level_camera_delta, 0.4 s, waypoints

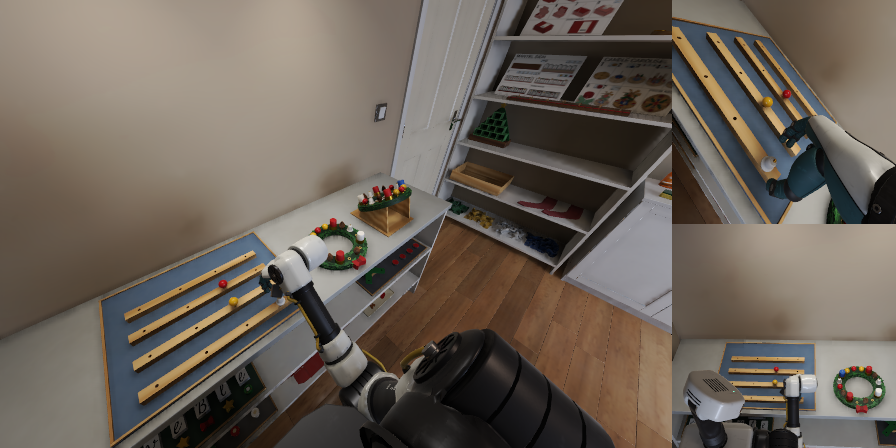R -158 571 391, 0 100 0, -91 0 42, 58, tips 15 10 124, 24 83 126, 7 83 125, -10 40 66, -21 39 59. Base. Camera 1473, 1 62 78, 100 -2 0

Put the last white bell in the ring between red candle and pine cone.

R500528500500500500461t500519500i500477500m500478500r500500500l500501499 B500500500
